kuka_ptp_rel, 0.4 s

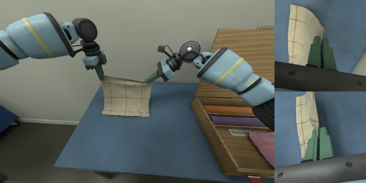R joints 113 27 -72 77 -68 68 -44, 598 -17 178, 0 73 -68, 100 1 1, 2. L joints 137 35 -99 77 106 -93 -48, 594 225 184, 1 -5 -100, 100 1 1, 2. Torso joints 380. Base. Head 5 42. Camera 207 7 449, 74 6 -67, 9 -100 0

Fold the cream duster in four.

R: PTP_REL {A1 3.08, A2 4.83, A3 1.89, A4 12.18, A5 1.03, A6 -0.65, A7 10.31}
R: GRIP(0.0)
L: PTP_REL {A1 5.59, A2 4.52, A3 2.32, A4 9.81, A5 3.96, A6 -4.52, A7 6.52}
L: GRIP(0.0)
